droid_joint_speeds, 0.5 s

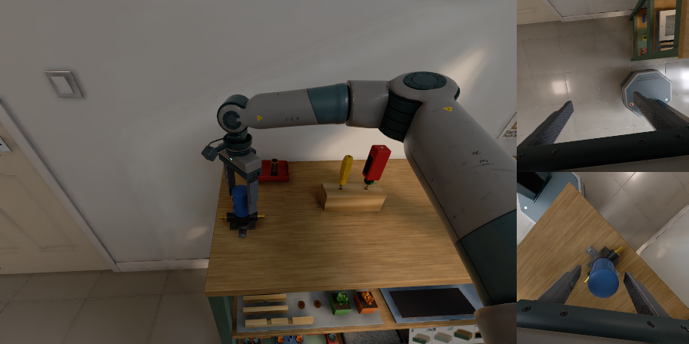R joints 105 16 -102 94 -76 82 132, 595 -6 97, 0 0 -100, 83 55 0, 91. L joints 19 120 3 121 126 -94 28, 342 478 287, 0 0 -100, 0 -100 0, 128. Torso joints 629. Base. Head -6 36. Camera 142 -7 521, 81 -9 -58, -10 -99 0

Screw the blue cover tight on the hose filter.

[0.04, 0.00, 0.02, -0.01, 0.04, 0.04, -0.01, 0.22, 0.00, 0.00, 0.00, 0.00, 0.00, 0.00, 0.00, 0.00, 0.000, 0.000, 0.000, 0.000, 0.00, 0.00]
